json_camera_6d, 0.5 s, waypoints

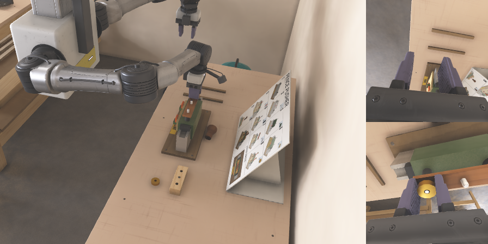R 46 -112 1464, -6 77 64, -26 60 -75, 27. L 18 -381 1641, -6 77 63, 97 20 -16, 42. Base. Camera 989, 6 -77 -63
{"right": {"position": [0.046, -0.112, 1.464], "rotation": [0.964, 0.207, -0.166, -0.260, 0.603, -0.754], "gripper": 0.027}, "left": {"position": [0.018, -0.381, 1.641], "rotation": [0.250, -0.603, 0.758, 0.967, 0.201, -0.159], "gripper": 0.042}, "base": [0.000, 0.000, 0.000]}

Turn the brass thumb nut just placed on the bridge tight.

{"right": {"position": [0.046, -0.112, 1.465], "rotation": [0.297, 0.616, -0.730, -0.953, 0.148, -0.263], "gripper": 0.000}, "left": {"position": [0.018, -0.381, 1.641], "rotation": [0.252, -0.603, 0.757, 0.966, 0.202, -0.161], "gripper": 0.042}, "base": [0.000, 0.000, 0.000]}
